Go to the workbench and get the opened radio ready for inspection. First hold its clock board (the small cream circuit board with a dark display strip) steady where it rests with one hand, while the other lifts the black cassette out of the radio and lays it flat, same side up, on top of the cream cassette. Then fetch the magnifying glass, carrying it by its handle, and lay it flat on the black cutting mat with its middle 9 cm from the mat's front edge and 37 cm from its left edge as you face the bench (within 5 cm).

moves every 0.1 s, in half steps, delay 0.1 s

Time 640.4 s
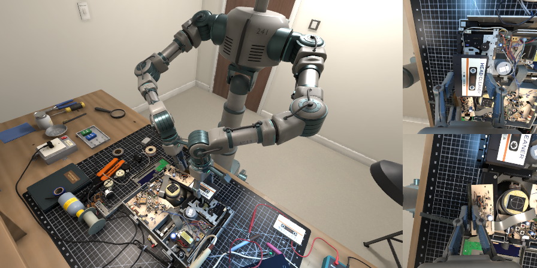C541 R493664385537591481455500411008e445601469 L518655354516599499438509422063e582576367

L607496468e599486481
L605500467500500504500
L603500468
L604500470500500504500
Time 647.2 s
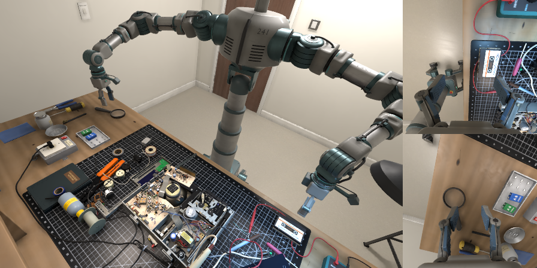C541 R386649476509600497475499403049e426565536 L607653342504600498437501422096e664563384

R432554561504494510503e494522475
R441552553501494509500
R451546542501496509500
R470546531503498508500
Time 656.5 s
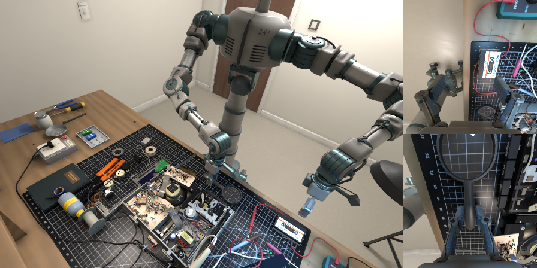C541 R526675378500600500439500421023e480605443 L607653342504600498437501422096e664563384

R498500504
R499506503
R499506503500500500520
hold
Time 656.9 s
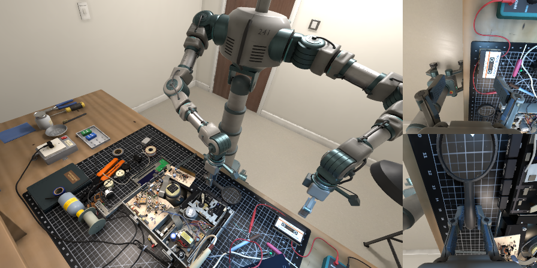C541 R525676378500600500439500421023e481606443 L607653342504600498437501422096e664563384

hold
hold
hold
hold
hold
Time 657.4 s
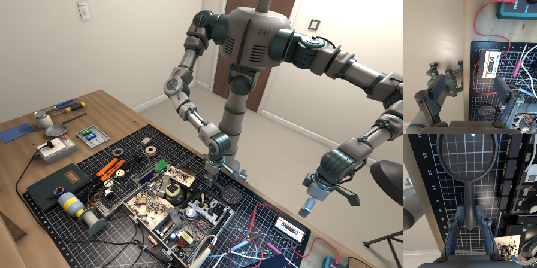C541 R526676378500600500439500421028e481606443 L607653342504600498437501422096e664563384

hold
R499488503
R499472503
R500450507500500500513e483480492
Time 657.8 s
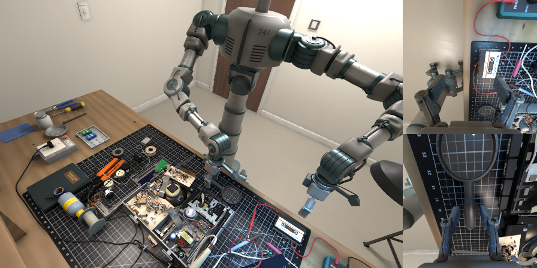C541 R525676378500600500438500421044e481606443 L607653342504600498437501422096e664563384

R498430515
R499424529500500500526
R498426542
R499436550502500499512
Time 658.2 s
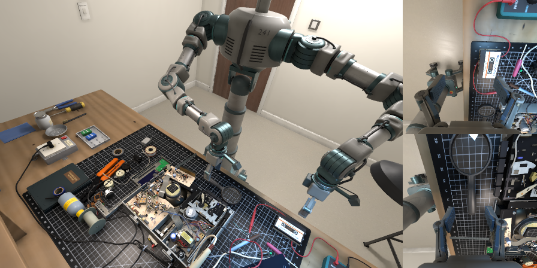C541 R525663381500600499438499421071e474602443 L607653342504600498437501422096e664563384

R499448550
R498458546502498499518
R498466539
R498476527501500502500
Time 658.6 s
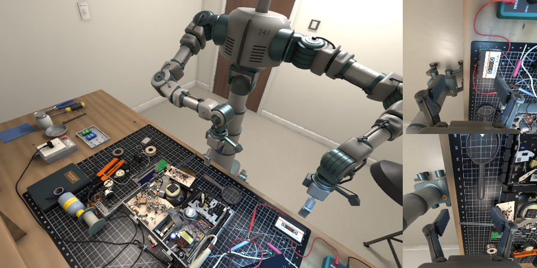C541 R525651390500600499439500421090e467601446 L607653342504600498437501422096e664563384

R501488513
hold
hold
hold
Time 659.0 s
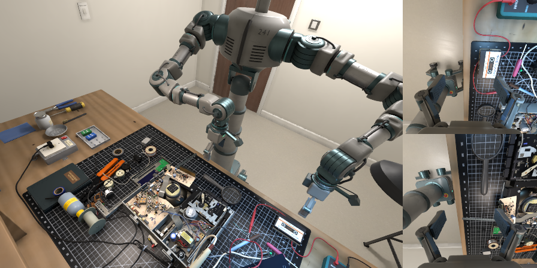C541 R525649394500600500439500421096e466600447 L607653342504600498437501422096e664563384

hold
R498496504
hold
R498498504
hold
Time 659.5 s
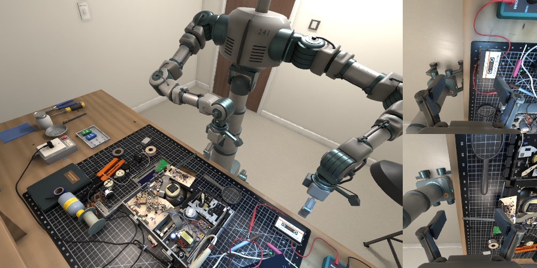C541 R525649394500600500439500421096e465600447 L607653342504600498437501422096e664563384

hold
hold
hold
hold
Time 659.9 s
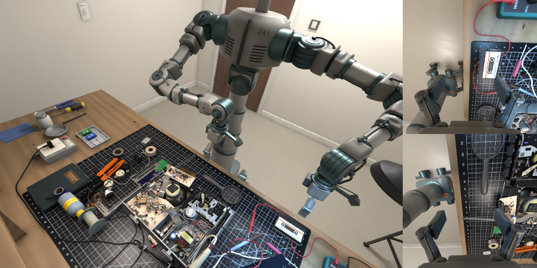C541 R525649394500600500439500421096e465600447 L607653342504600498437501422096e664563384

hold
hold
hold
hold
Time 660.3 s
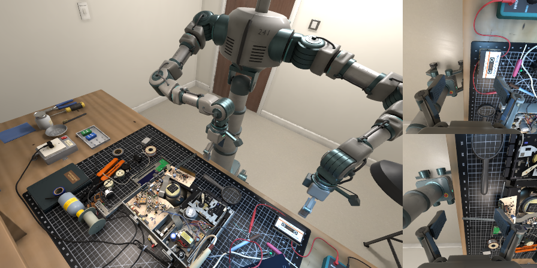C541 R525649394500600500439500421096e465600447 L607653342504600498437501422096e664563384

done
